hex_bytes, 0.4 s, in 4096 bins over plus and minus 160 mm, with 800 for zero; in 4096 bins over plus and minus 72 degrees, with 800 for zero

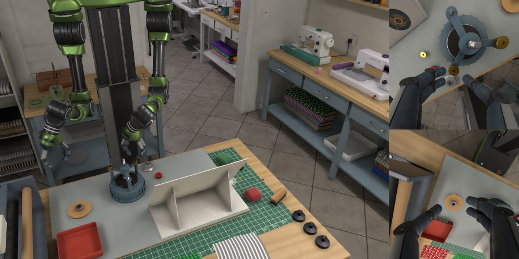R -596 886 1096, 0 100 1, 60 -1 80, 45, tips 0 -32 145, 12 30 146, -12 30 146. L -286 933 1210, 0 100 0, -97 0 24, 30, tips 0 24 145, 12 -23 146, -12 -23 147. Base. Camera 1971, 0 55 83, 100 0 0

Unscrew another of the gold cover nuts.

800800800800800800A44800800800800800800800800800803808819805802809C29800800800800800800800800800800800800
